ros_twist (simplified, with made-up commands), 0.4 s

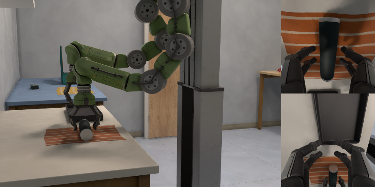R 431 -259 108, 0 0 -100, -100 2 0, 33, tips 18 -25 146, 18 25 147, -18 25 147, -18 -25 146. L 414 5 42, 0 0 -100, 100 -3 0, 66, tips 18 41 146, 18 -41 146, -18 -41 147, -18 41 146. Base. Camera 545 1453 407, -25 -96 -15, -97 25 0

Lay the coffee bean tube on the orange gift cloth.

right_twist: {linear: {x: 0.000, y: 0.000, z: 0.000}, angular: {x: 0.00, y: 0.00, z: 0.00}}
right_gripper: {position: 0.033}
right_thumb: {thumb_x: 0.000, thumb_y: 0.000, thumb_z: 0.000}
right_index: {index_x: 0.000, index_y: 0.000, index_z: 0.000}
right_middle: {middle_x: 0.000, middle_y: 0.000, middle_z: 0.000}
right_ring: {ring_x: 0.000, ring_y: 0.000, ring_z: 0.000}
left_twist: {linear: {x: 0.001, y: 0.000, z: -0.033}, angular: {x: 0.00, y: 0.00, z: 0.00}}
left_gripper: {position: 0.065}
left_thumb: {thumb_x: 0.000, thumb_y: 0.000, thumb_z: 0.000}
left_index: {index_x: 0.000, index_y: 0.000, index_z: 0.000}
left_middle: {middle_x: 0.000, middle_y: 0.000, middle_z: 0.000}
left_ring: {ring_x: 0.000, ring_y: 0.000, ring_z: 0.000}
cmd_vel: {linear: {x: 0.000, y: 0.000}, angular: {z: 0.000}}
